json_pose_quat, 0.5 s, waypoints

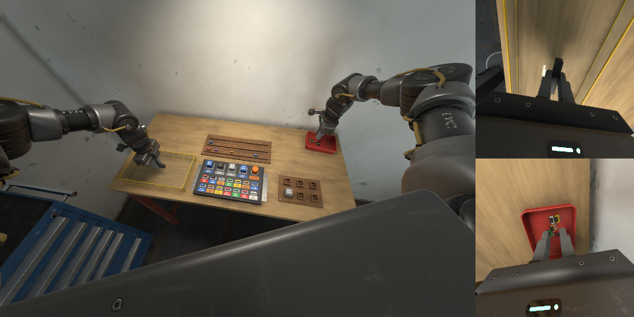R 567 -562 39, 9 -6 -99, 92 -39 10, 20. L 583 249 35, 0 0 -100, 92 -39 0, 13. Base. Head -14 56. Camera 120 -18 654, 54 -14 -83, -24 -97 0
{"right": {"position": [0.567, -0.562, 0.039], "rotation": [0.047, 0.833, 0.551, 0.021], "gripper": 0.020}, "left": {"position": [0.583, 0.249, 0.035], "rotation": [0.001, -0.835, -0.551, 0.000], "gripper": 0.013}, "base": [0.000, 0.000, 0.000], "head": [-0.245, 0.977]}

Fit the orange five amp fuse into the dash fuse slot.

{"right": {"position": [0.581, -0.357, 0.053], "rotation": [0.025, 0.834, 0.551, 0.012]}, "left": {"position": [0.583, 0.249, 0.036], "rotation": [0.000, -0.835, -0.551, 0.000], "gripper": 0.000}}
